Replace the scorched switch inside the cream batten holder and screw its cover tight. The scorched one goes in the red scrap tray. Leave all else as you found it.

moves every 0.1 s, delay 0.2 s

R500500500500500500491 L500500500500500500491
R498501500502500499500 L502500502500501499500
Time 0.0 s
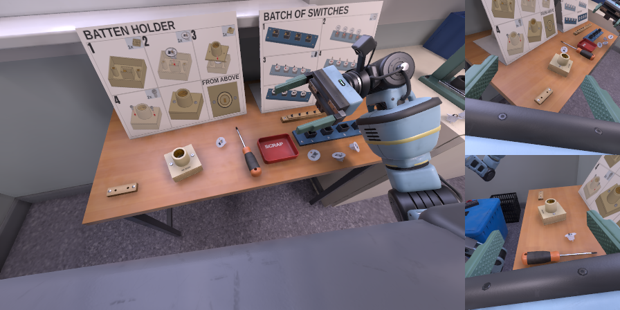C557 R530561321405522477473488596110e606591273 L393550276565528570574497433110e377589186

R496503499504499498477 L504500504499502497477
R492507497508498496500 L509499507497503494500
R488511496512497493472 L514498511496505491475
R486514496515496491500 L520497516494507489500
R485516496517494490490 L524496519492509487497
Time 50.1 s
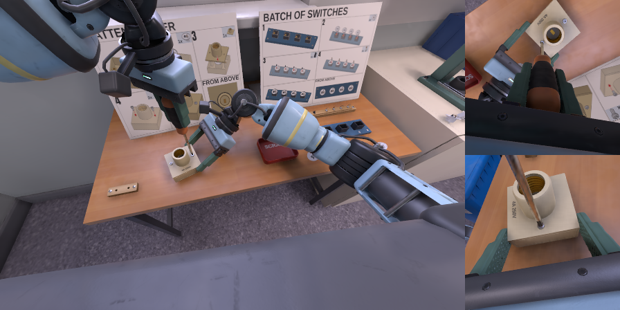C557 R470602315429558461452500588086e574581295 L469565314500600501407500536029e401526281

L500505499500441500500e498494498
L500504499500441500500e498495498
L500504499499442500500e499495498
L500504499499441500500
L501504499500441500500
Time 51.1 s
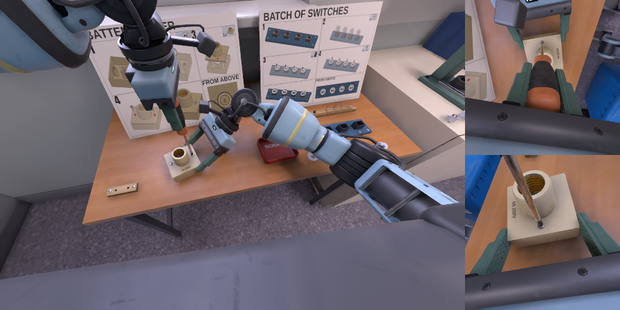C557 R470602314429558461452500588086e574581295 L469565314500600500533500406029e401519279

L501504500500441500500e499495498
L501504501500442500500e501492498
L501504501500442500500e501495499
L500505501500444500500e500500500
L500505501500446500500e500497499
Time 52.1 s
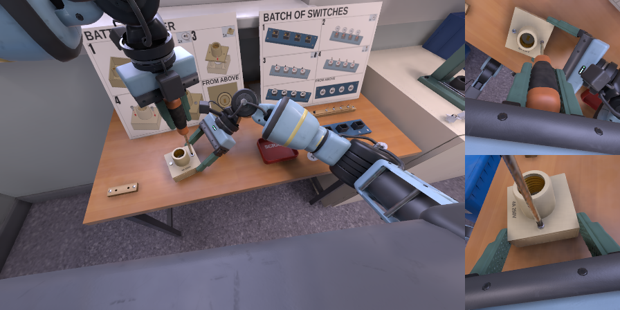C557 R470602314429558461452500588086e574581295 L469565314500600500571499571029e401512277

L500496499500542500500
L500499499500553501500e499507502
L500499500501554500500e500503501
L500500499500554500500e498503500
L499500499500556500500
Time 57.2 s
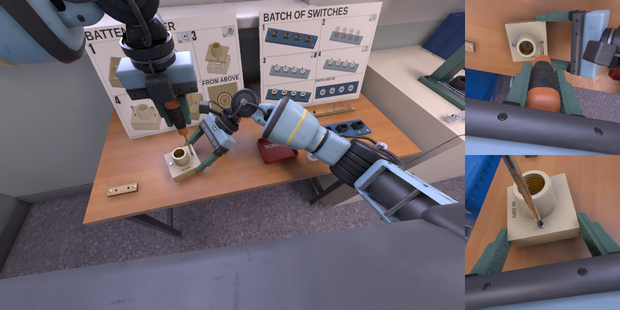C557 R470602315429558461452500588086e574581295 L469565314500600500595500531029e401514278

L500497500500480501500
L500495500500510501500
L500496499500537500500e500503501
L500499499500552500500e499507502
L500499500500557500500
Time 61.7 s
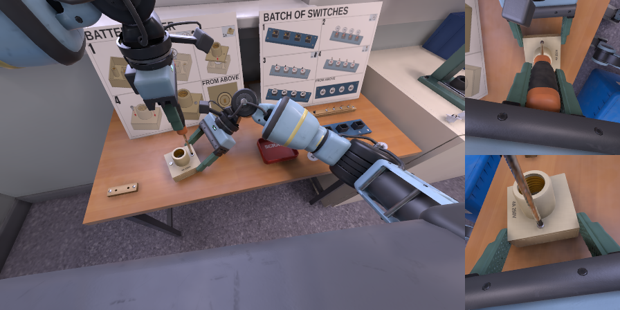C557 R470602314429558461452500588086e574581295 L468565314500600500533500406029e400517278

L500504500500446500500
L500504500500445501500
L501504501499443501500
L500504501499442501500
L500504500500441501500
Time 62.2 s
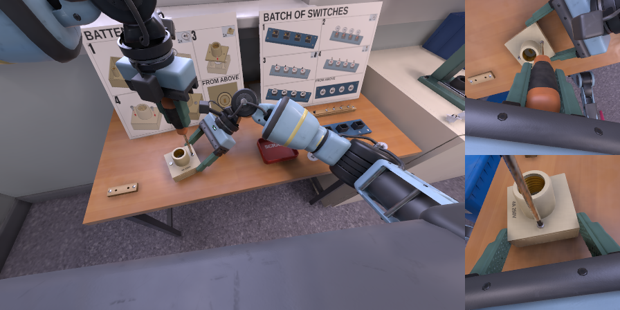C557 R470602314429558461452500588086e574581295 L469565314501600500600499492029e401513278

L500504500500441501500
L500504501499443501500e502490497
L500501501499461501500
L500496500500485501500
L500495499500516500500
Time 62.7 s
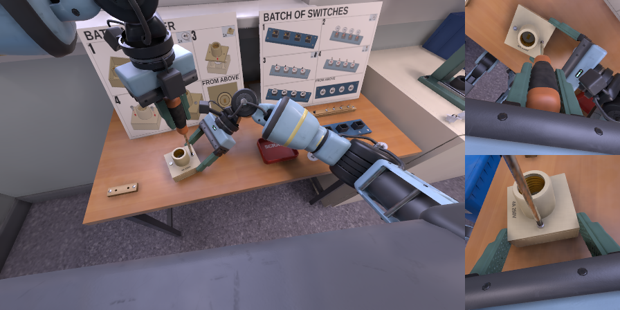C557 R470602314429558461452500588086e574581295 L469565314500600500562500578029e402508276

L499497499500542500500
L499500500500555500500
L500500500501557500500e498508502
L500499499501557500500
L500499499500558500500
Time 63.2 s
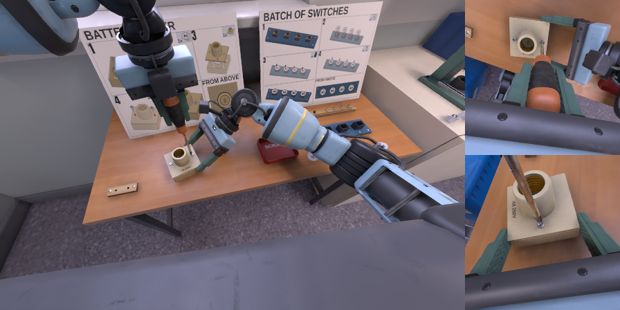C557 R470602314429558461452500588086e574581295 L469564314500600500598500519029e402512277

L499500499500556500500e499504501
L499500500500554500500
L499499500500554499500e500503501
L500500500500556499500
L499500500501558500500
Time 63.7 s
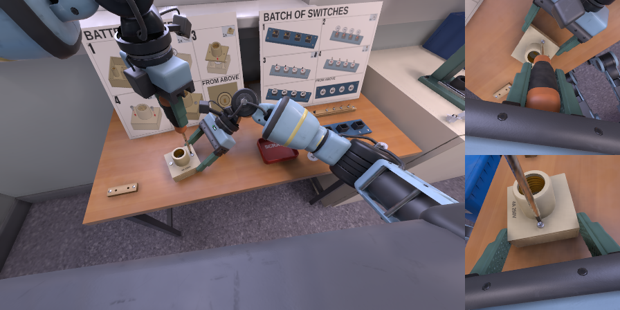C557 R470602314429558461452500588086e574581295 L469564314500600500573500431029e401514278

L499500500501558500500
L500500501500558500500e500507502
L499500501500558500500
L500499501500558500500
L500500501500558500500
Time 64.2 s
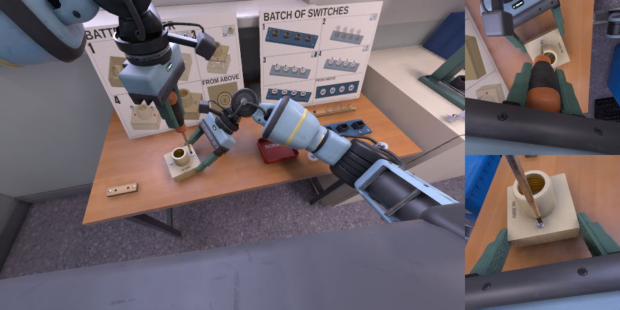C557 R470602314429558461452500588086e574581295 L468563314500600500463500407029e400519279

L500500501500558500500e501506502
L500500500500558500500
L500500500501558500500
L501500501501557500500e502504502
L501500501500557500500
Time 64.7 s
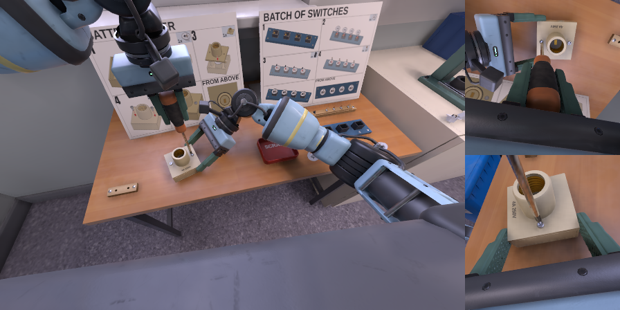C557 R470602314429558461452500588086e574581295 L468564314500600500401500490029e401524280

L501500500500558500500
L500500500500543500500
L500499500500520500500
hold
hold
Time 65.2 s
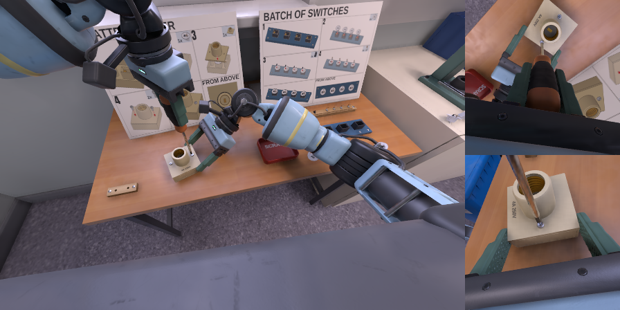C557 R470602314429558461452500588086e574581295 L469563314500600500424500565029e402526281

L500501500
L500505500
L501508500500496500500
L500505500500476500500e499497499
L500504500500455500500e498494498
L499504500500444500500
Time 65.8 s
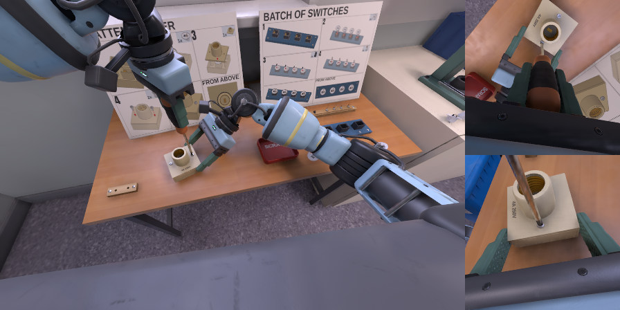C557 R470602314429558461452500588086e574581295 L469565314500600500420500561029e401526281

L500504500500442500500
L500504500500441500500
L500504500500441500500e498494499
L500504500500441500500e499494498
L500504500500441500500e499494498
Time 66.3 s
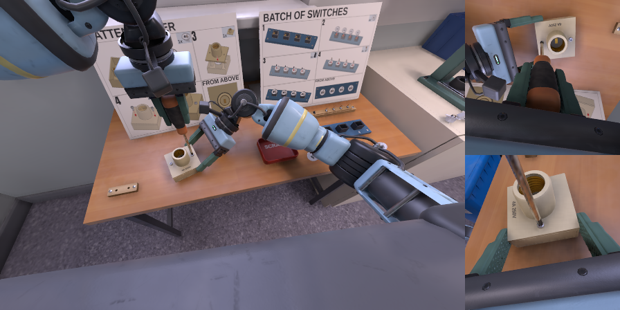C557 R470602315429558461452500588086e574581295 L468565314500600500404500473029e401525281

L500504500500442500500e499494498
L500504500500442500500e499494498
L500504500500441500500e499494498
L501504500500441500500e499494498
L501504500500441501500e500493498
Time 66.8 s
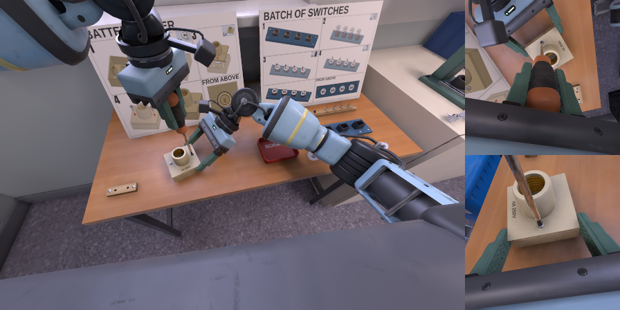C557 R470602314429558461452500588086e574581295 L468565314500600500490500400029e401519279

L501504500500441501500e500493498
L500504500500442500500e500493498
L500504500500442500500e501492498
L501504501500441501500e502491498
L501504501500441501500
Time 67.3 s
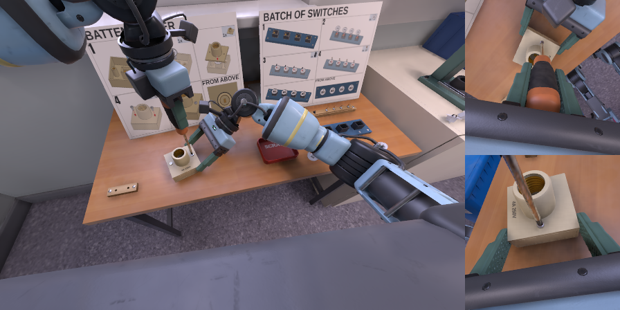C557 R470602314429558461452500588086e574581295 L469565314501600500584500445029e401515278

L500505501500441501500
L500505501500442500500
L500505501500442500500e502490497
L500504501500446501500
L500500500500465501500
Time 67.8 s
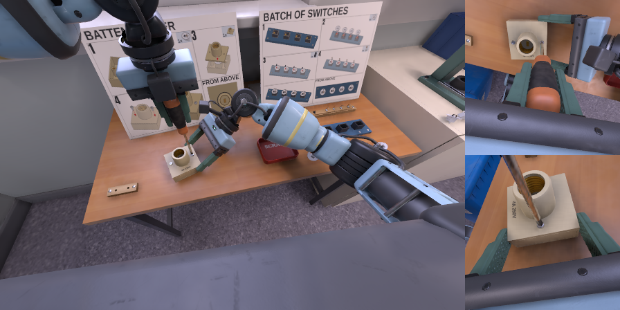C557 R470602314429558461452500588086e574581295 L469565314500600500587499549029e402510277

L500496500500491500500
L499495500500522500500
L500497500500545500500
L500500500500555500500
L500500499500557500500e497509502
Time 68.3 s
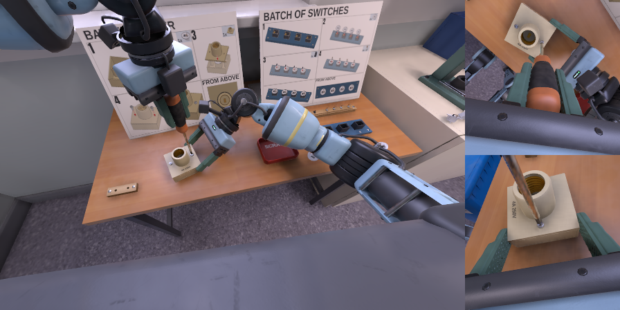C557 R470602314429558461452500588086e574581295 L469563314500600500578500563029e402510277

L499499499500558500500
L500499499501558500500
L500500500500558499500e499507502
L499500500500558500500
L499500500500557500500
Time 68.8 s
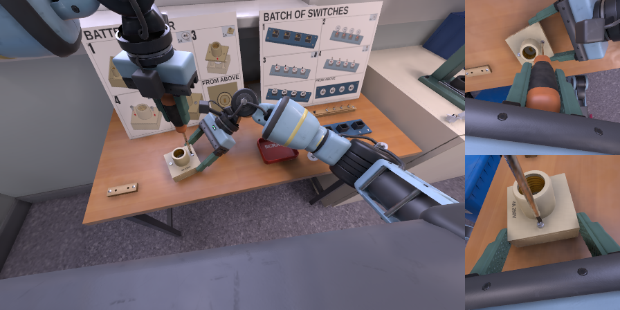C557 R470602314429558461452500588086e574581295 L469563314500600500592500461029e401515278

L499500500500558500500
L499500501500558499500
L499500500500558500500e499506501
L500500500501558500500
L500499500501558500500
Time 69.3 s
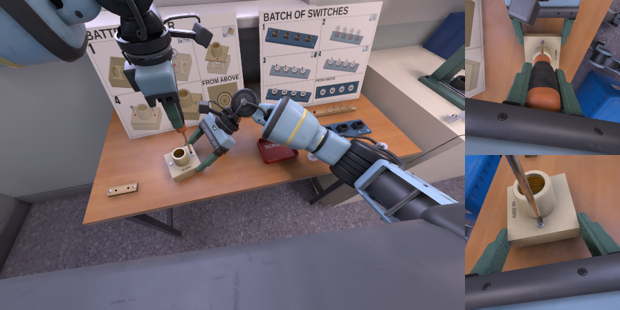C557 R470602314429558461452500588086e574581295 L468564314500600500508500400029e401520279

L500500501500558500500
L500500501500557500500e501506502
L500500501500557500500
L500499501500558500500
L501500500500558500500e500505501
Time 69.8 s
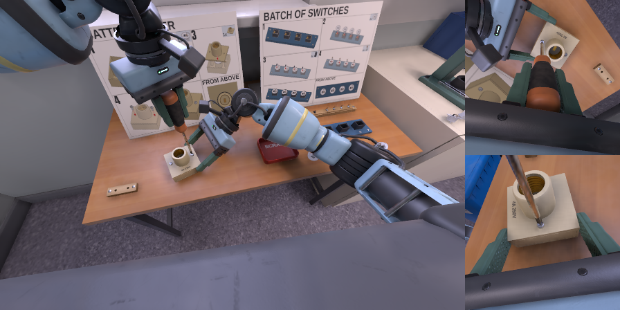C557 R470602314429558461452500588086e574581295 L468563314500600500422500438029e401523280

L501500500501558500500
L500500500501558500500
L500500501500554500500
L500500501500534500500e502500501
hold
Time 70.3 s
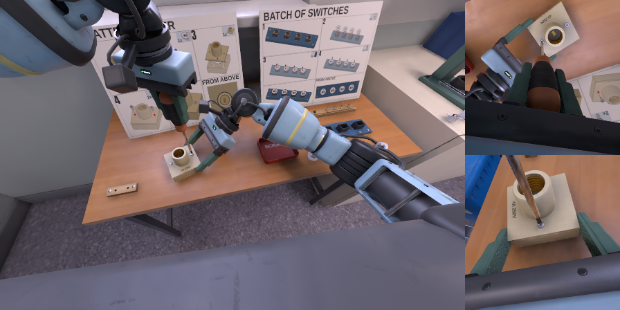C557 R470602314429558461452500588086e574581295 L469563314500600501409500541029e401526281

hold
L500500499500500500500
hold
L500504499
L500508499500496500500
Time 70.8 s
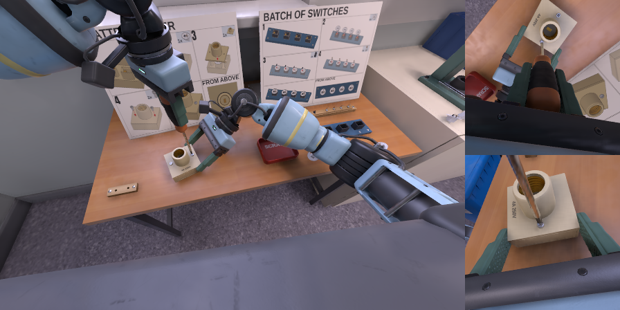C557 R470602314429558461452500588086e574581295 L469564314500600500425500566029e402527281

L500506499500476500500
L500504499499454500500
L500504499499444500500
L500504499499442500500
L500504499499442500500e498494498
